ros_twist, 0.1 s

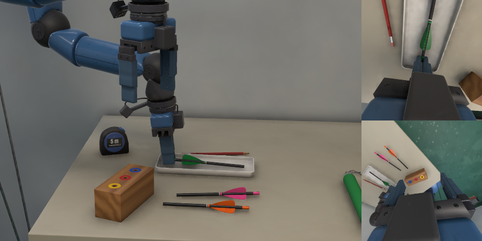R 663 7 284, 0 0 -100, 0 -100 0, 94. L 483 290 22, 10 7 -99, 52 -85 0, 6. Camera 1335 -779 558, -58 76 -31, 79 61 1

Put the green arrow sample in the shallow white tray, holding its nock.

right_twist: {linear: {x: 0.000, y: 0.000, z: 0.000}, angular: {x: 0.00, y: 0.00, z: 0.00}}
right_gripper: {position: 0.094}
left_twist: {linear: {x: 0.000, y: 0.000, z: 0.000}, angular: {x: 0.00, y: 0.00, z: 0.00}}
left_gripper: {position: 0.028}
